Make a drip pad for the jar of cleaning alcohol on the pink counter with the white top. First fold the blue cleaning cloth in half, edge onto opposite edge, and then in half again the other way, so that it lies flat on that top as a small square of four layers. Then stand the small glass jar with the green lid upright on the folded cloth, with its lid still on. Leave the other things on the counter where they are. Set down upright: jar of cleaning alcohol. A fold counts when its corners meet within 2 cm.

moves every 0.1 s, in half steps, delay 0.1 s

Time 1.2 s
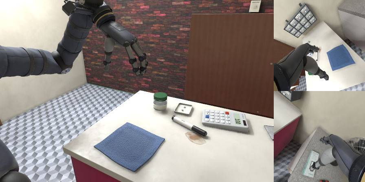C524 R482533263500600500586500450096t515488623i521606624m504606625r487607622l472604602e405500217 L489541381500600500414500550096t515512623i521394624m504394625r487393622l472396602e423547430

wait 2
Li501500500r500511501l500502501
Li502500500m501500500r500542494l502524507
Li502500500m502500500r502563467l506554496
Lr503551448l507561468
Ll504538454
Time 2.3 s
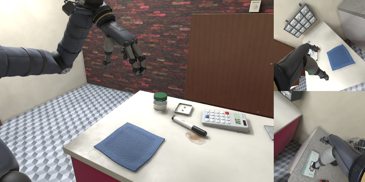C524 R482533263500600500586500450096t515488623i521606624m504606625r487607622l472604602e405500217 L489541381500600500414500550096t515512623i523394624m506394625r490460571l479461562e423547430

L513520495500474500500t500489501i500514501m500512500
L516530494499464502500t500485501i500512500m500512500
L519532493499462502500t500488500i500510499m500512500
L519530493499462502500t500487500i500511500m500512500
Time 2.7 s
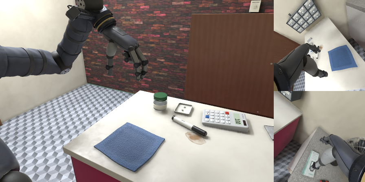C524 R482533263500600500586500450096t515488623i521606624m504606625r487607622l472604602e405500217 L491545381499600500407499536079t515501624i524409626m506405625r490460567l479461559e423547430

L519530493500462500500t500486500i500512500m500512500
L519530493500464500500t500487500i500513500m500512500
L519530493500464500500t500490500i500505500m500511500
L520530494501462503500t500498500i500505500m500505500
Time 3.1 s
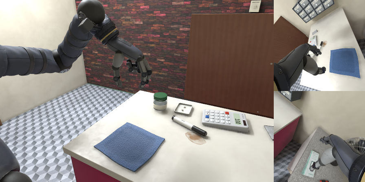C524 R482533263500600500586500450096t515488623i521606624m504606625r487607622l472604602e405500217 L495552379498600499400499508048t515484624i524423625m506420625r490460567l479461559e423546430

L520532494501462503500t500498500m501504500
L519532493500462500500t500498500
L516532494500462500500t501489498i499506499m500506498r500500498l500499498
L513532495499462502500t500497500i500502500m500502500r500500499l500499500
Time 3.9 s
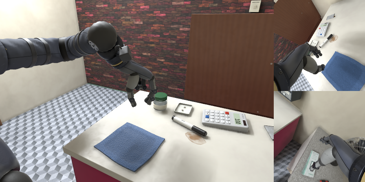C524 R482533263500600500586500450096t515488623i521606624m504606625r487607622l472604602e405500217 L503566377497600497412496452034t515477624i524428625m507428625r490460566l479461559e433533429

L505534498499464502500
L504536497499464502500
L504536497499462502500
L503526499500472500500
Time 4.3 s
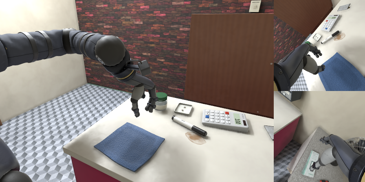C524 R482533263500600500586500450096t515488623i521606624m504606625r487607622l472604602e405500217 L504574377497600496429495429036t515478624i524428625m507427625r490460566l479461560e439525425

L503510499500488500500
L500502500
hold
hold
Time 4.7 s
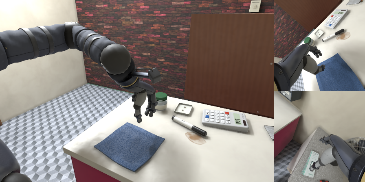C524 R482533263500600500586500450096t515488623i521606624m504606625r487607622l472604602e405500217 L505577376497600496439495421036t515478624i524428625m507427625r490460566l479461560e442521423

L498514499
L495538497
L494550499
L496546500
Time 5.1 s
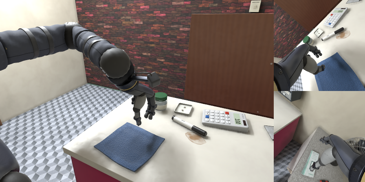C524 R482533263500600500586500450096t515488623i521606624m504606625r487607622l472604602e405500217 L504581376497600496439495421036t515478624i524428625m507427625r490460566l479461560e442521423

L497538501
L498532499
L498520499
L500508500
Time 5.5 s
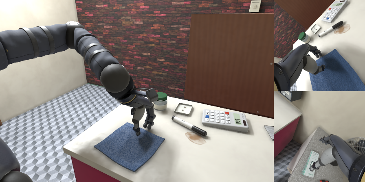C524 R482533263500600500586500450096t515488623i521606624m504606625r487607622l472604602e405500217 L503590376497600496439495421036t515478624i524428625m507427625r490460566l479461560e444521422

hold
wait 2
Lt500496500i500504500m500504500
L500502500
Lt500496500i500504500m500504500
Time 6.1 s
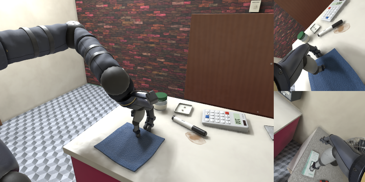C524 R482533263500600500586500450096t515488623i521606624m504606625r487607622l472604602e405500217 L503591376497600496439495421035t515478624i524428625m507428625r490460566l479461560e444520422

Lt500496500i500504500m500505500
Lt500496500i500504500
Lt500496500i500505500m500505500
Lt500495500i500505500m500505500
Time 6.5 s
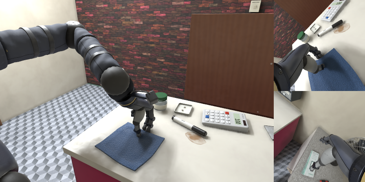C524 R482533263500600500586500450096t515488623i521606624m504606625r487607622l472604602e405500217 L503591376497600496439495421026t515474624i524434625m507434625r490460566l479461560e444520422

L500502500t500495500i500505500m500505500
Lt500494500i500505500m500505500
Lt500494500i500505500m500505500
Lt500493500i500505500m500505500
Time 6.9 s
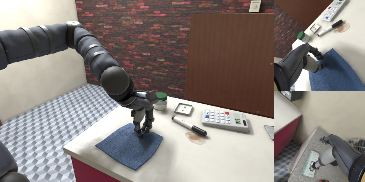C524 R482533263500600500586500450096t515488623i521606624m504606625r487607622l472604602e405500217 L503591376497600495439494421017t515471625i524439625m507439625r490460566l479461560e444520422

Lt500493500i500505500m500506500
Lt500492499i500506500m500506500
Lt501492499i500506500m500506500
Lt501492499i500506499m500507499
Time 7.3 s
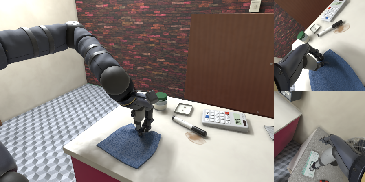C524 R481533263500600500586500450096t515488623i521606624m504606625r487607622l472604602e405500217 L503591376497600495439494421006t514466625i524445626m507445626r490460566l479461560e444520422

Lt500497499i500507498m499508499
Lt501487496i498506498m499508496l500500499
Lt503472489i496512495m498514492r500499498l500500498
Lt505460481i494517492m498518488r500500497l501500497
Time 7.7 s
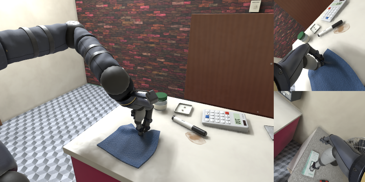C524 R482533263500600500586500450096t515488623i521606624m504606625r487607622l472604602e405500217 L503591376497600495439495421001t515466626i525450625m507449627r490460566l479461560e444520422

Lt505459479i494518491m497519488r500500497
Lr500500497l501499497
Lr500500497
Lr500500497l500500498
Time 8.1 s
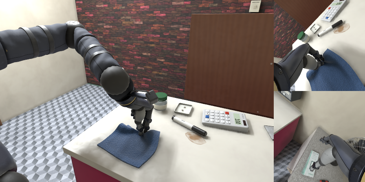C524 R481533263500600500586500450096t515488623i521606624m504606625r487607622l472604602e405500217 L503591376497600495439495421000t515464625i524451625m507450626r490460562l479461556e444520422

Lr500500497l500500498
Ll500500498
Lr500499498l500499498
Ll500499498
Lr499499498
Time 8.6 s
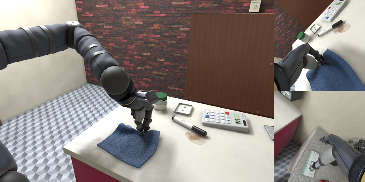C524 R481533263500600500586500450096t515488623i521606624m504606625r487607622l472604602e405500217 L503591376497600495439495421000t515464625i524451625m507450626r491460558l479460553e444520422

Ll500499499
Lr499499499
Lr500498499
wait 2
L495482493506500496500
L487458485513502491500
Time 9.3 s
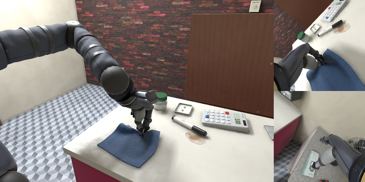C524 R481533263500600500586500450096t515488623i521606624m504606625r487607622l472604602e405500217 L503591376497600496439495421000t515464625i524451625m507450626r490457556l478459551e444520422

L481448475515504487500
L474450467515502487500t505468483i494516492m498511493
L468464460517502488500
L464482454517504488500e543436447
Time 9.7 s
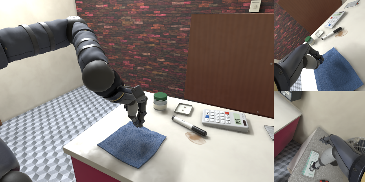C524 R482533263500600500586500450096t515488623i521606624m504606625r487607622l472604602e405500218 L499580371507600507438510422000t515456623i524453625m506455623r490457556l478459551e446516420

L465502457511504492500t501486494i497506497m499502498e542434440
L471514464506502496500t501487495i498505498m499501499r500500502l500500501e538446439
L475528473t502483493i497507497m499504498r500501502l500501502e532464451
L481532480496502503500t504471484i495515492m499511493r499500500l500500501e521486466
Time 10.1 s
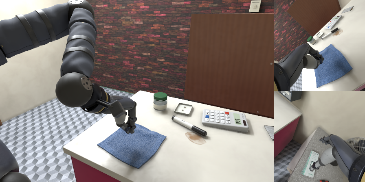C524 R482533263500600500586500450096t515488623i521606624m504606625r487607622l472604602e405500218 L492581362513598515437519425000t515455623i524450625m505453623r490457557l478459552e455503407

L490520489t502482491i497510495m500506496r500499498l500499498
Lt500491496i498505498m500502499l500499498
L500500500t499499498i499502499m499498501r500499498l500499498
Lt498503500i499500500m500497502
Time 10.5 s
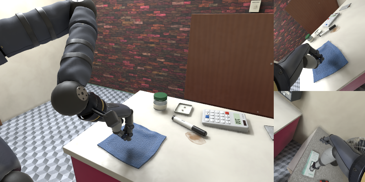C524 R482533263500600500586500450096t515488623i521606624m504606625r487607622l472604602e405500218 L490585360511598513436517425000t516454622i525449625m505453623r490457556l478458551e458501403

L504498502t499502500m500497502r500500501l500500501
L515488516496498505500t499507501i501495501m500492503r500502502l501502502
L525480532492498507500t499517502i502486502m500481503r500502506l501503506
L530478539489498508500t499523501i501481501m500477503r500503507l501502507
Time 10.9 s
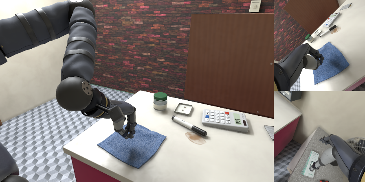C524 R482533262500600500586500450096t515488623i521606624m504606625r487607622l472604602e405500217 L492583362509599511436514424000t515459623i525447626m505448625r490458557l478459552e457502406

L532480540489498508500i500486500m500482500r500501508l501501506
L530488534491498509500i499489499
L527494531492498507500i499495499m501497499r500500502l500500502
L527496531493498505500i499497499r500500501
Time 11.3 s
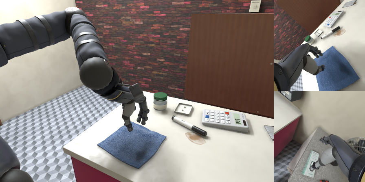C524 R482533263500600500586500450096t515488623i521606624m504606625r487607622l472604602e405500217 L499580370502600503437504423036t515479624i525429626m505427626r490460565l479461559e448509417

L526496533493498505500
L526496535493498505500t500500501i499500500
L523496531493498505500t500499501m500501499
L515498519
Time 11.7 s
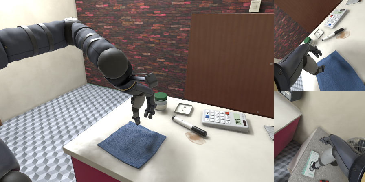C524 R482533263500600500586500450096t515488623i521606624m504606625r487607622l472604602e405500217 L504579377497600497438496422038t515480624i524427626m506427626r490460566l478461559e443518423

hold
L501500498500500500500
hold
hold
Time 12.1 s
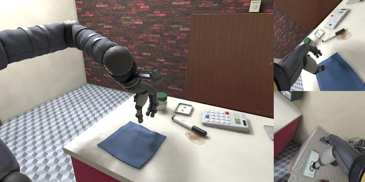C524 R482533263500600500586500450096t515488623i521606624m504606625r487607622l472604602e405500217 L506579378496600496438495422036t515479625i524427626m506428625r490460566l478461559e442520424

L496522498500498500500
L495542497500496500500
L497544496
L499536497
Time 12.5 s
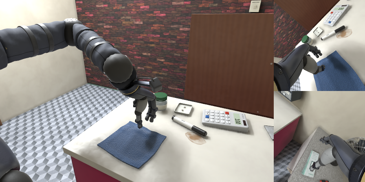C524 R482533263500600500586500450096t515488623i521606624m504606625r487607622l472604602e405500217 L505585378496600496439495421036t515479625i524427626m506428625r490460566l478461559e443518423

L498532499
L498526499
L500514500
L500504500
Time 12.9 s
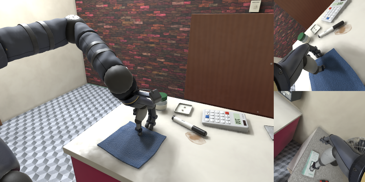C524 R482533263500600500586500450096t515488623i521606624m504606625r487607622l472604602e405500217 L505591378496600496440495421036t515479625i524428626m506428625r490460566l478461559e445516421

hold
R500500500
Lt500495500i500505500m500504501
Li500506500m500504500
Lt500495500i500506500m500505500
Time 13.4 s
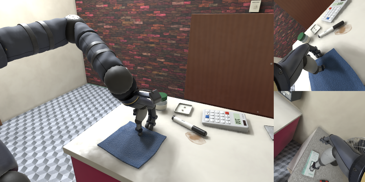C524 R482533263500600500586500450096t515488623i521606624m504606625r487607622l472604602e405500217 L505591378497600496440495421033t515477625i524429626m506430626r490460566l478461559e445515421

L500502500500500500500t500495500i500507500m500506500
Lt500495500i500507500
Lt500495500i500507500m500505500
Lt500494500i500507500m500506500
